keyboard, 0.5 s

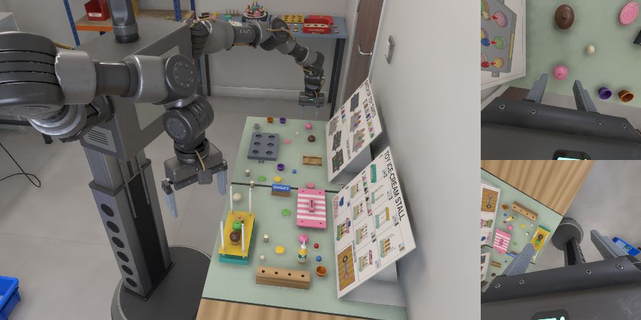R -102 583 599, 0 100 0, -82 0 -57, 110. L 307 958 1530, 0 100 0, -99 0 17, 50. Base. Camera 1019, -1 62 78, 100 2 0

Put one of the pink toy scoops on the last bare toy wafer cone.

L> d2 f37 s1 q1
